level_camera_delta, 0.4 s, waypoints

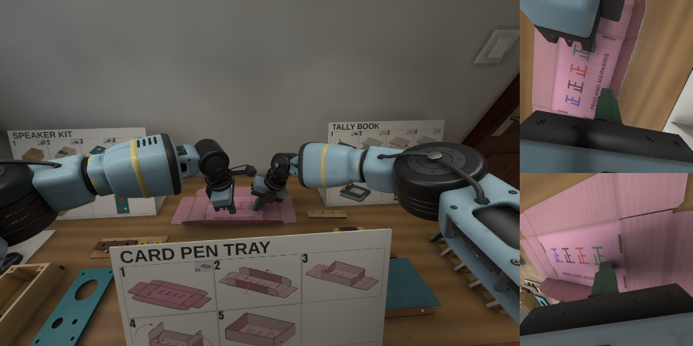R -12 486 410, -44 90 -1, 90 44 6, 0. L -86 430 352, 13 99 8, 6 7 -100, 0. Base. Camera 1282, 0 63 78, 100 0 0

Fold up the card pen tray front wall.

R499476496499499499501 L452506532493499512501 B500500500
